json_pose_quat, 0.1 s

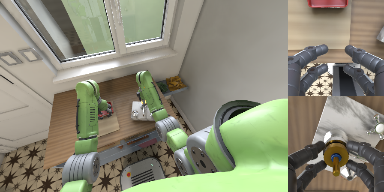R 529 -170 120, 0 0 -100, -100 -8 0, 33, tips 19 -24 147, 18 25 147, -18 25 147, -18 -25 146. L 474 117 191, 0 0 -100, 0 -100 0, 26, tips 18 21 147, 18 -21 147, -18 -21 147, -18 21 147. Base. Camera 103 -24 807, 56 -19 -81, -32 -95 0
{"right": {"position": [0.529, -0.170, 0.120], "rotation": [0.002, 0.736, -0.676, -0.002], "gripper": 0.033, "thumb": [0.019, -0.024, 0.147], "index": [0.018, 0.025, 0.147], "middle": [-0.018, 0.025, 0.147], "ring": [-0.018, -0.025, 0.146]}, "left": {"position": [0.474, 0.117, 0.191], "rotation": [0.001, 1.000, 0.000, -0.001], "gripper": 0.026, "thumb": [0.018, 0.021, 0.147], "index": [0.018, -0.021, 0.147], "middle": [-0.018, -0.021, 0.147], "ring": [-0.018, 0.021, 0.147]}, "base": [0.000, 0.000, 0.000]}

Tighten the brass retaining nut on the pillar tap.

{"right": {"position": [0.530, -0.170, 0.120], "rotation": [0.000, 0.880, -0.475, -0.002], "thumb": [0.018, -0.025, 0.146]}, "left": {"rotation": [0.000, 1.000, 0.000, -0.001], "ring": [-0.018, 0.020, 0.147]}}
